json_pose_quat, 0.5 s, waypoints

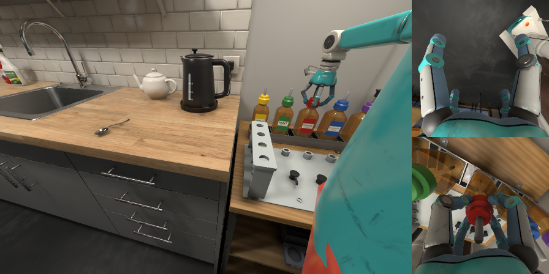R 212 -810 200, 0 -1 -100, -98 -20 0, 37, tips 0 -26 123, 25 0 123, 0 24 122, -26 0 123. L 507 315 291, 0 0 -100, 0 -100 0, 126, tips 0 73 123, 73 0 123, 0 -73 123, -73 0 123. Base. Head -47 33. Camera 136 -65 415, 57 -61 -54, -73 -68 0
{"right": {"position": [0.212, -0.810, 0.200], "rotation": [0.001, 0.774, -0.633, 0.004], "gripper": 0.037, "thumb": [0.000, -0.026, 0.123], "index": [0.025, 0.000, 0.123], "middle": [0.000, 0.024, 0.122], "ring": [-0.026, 0.000, 0.123]}, "left": {"position": [0.507, 0.315, 0.291], "rotation": [0.000, 1.000, 0.000, -0.001], "gripper": 0.126, "thumb": [0.000, 0.073, 0.123], "index": [0.073, 0.000, 0.123], "middle": [0.000, -0.073, 0.123], "ring": [-0.073, 0.000, 0.123]}, "base": [0.000, 0.000, 0.000], "head": [-0.821, 0.575]}

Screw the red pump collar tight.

{"right": {"position": [0.212, -0.809, 0.200], "rotation": [0.001, 0.668, -0.744, 0.002], "gripper": 0.044, "thumb": [0.000, -0.030, 0.123], "index": [0.029, 0.000, 0.123], "middle": [0.000, 0.028, 0.122], "ring": [-0.030, 0.000, 0.123]}}
